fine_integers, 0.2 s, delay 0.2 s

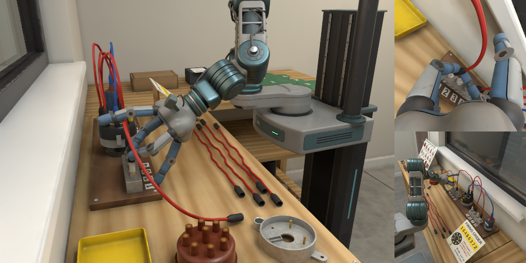R 656 264 974, 83 -7 -55, -5 -100 5, 9, tips 0 -14 156, 98 0 155, 0 14 156, -98 0 156. Base. Camera 755 963 1283, -32 -88 -36, -94 34 -2
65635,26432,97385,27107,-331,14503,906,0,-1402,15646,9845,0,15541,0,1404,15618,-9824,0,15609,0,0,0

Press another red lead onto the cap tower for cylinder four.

65814,26403,97248,26832,-3204,13953,1461,0,-1680,15650,9831,0,15548,0,1743,15627,-9926,0,15558,0,0,-2
